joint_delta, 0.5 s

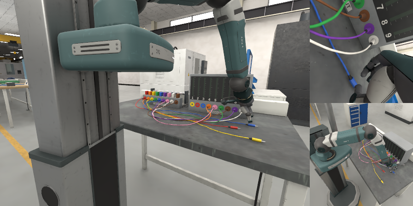R joints -50 70 88 -20 -36, 473 480 24, 39 -9 -92, 21 98 0, 12, tips 17 28 106, 18 66 108, 7 44 74. Torso joints 820. Base. Camera 261 -334 260, -34 92 -20, 94 35 0

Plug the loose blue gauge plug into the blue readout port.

R500547457496500492t500505500i500494499m500500500
